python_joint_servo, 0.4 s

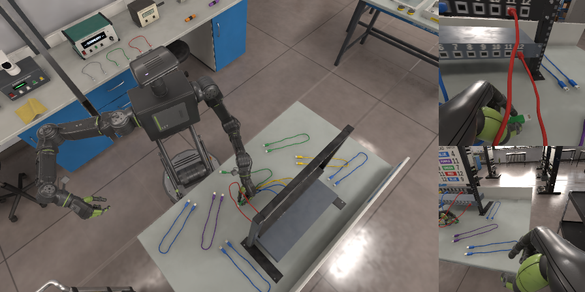R joints 85 108 -82 103 138 -65 -11, 331 -421 287, -12 63 -77, 98 18 0, 14, tips 15 26 124, 15 67 125, 6 44 74, -10 40 66, -22 39 60. L joints 9 17 -11 103 22 -56 51, 533 153 46, 25 -60 -76, -92 -38 0, 2, tips 15 -34 125, 16 -58 126, 7 -45 63, -10 -43 56, -22 -42 51. Torso joints 450. Base. Camera 859 -54 1322, -47 17 -87, 44 90 -6
right.servo_j([1.476, 1.884, -1.439, 1.796, 2.406, -1.133, -0.199])
right.gripper.move(0.014)
right.move_thumb(0.015, 0.026, 0.124)
right.move_index(0.015, 0.067, 0.125)
right.move_middle(0.006, 0.044, 0.074)
right.move_ring(-0.010, 0.040, 0.066)
right.move_little(-0.022, 0.039, 0.060)
left.servo_j([0.157, 0.297, -0.193, 1.805, 0.387, -0.974, 0.891])
left.gripper.move(0.002)
left.move_thumb(0.015, -0.034, 0.125)
left.move_index(0.016, -0.058, 0.126)
left.move_middle(0.007, -0.045, 0.063)
left.move_ring(-0.010, -0.043, 0.056)
left.move_little(-0.022, -0.042, 0.051)
torso.move(0.450)
base.move(0.000, 0.000, 0.000)

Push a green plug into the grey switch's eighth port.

right.servo_j([1.476, 1.883, -1.437, 1.796, 2.406, -1.134, -0.196])
right.move_thumb(0.015, 0.027, 0.124)
right.move_middle(0.006, 0.044, 0.073)
right.move_little(-0.021, 0.039, 0.060)
left.servo_j([0.202, 0.224, -0.188, 1.982, 0.106, -1.225, 1.158])
left.gripper.move(0.000)
left.move_thumb(0.016, -0.047, 0.121)
left.move_index(0.018, -0.045, 0.121)
left.move_ring(-0.011, -0.042, 0.056)
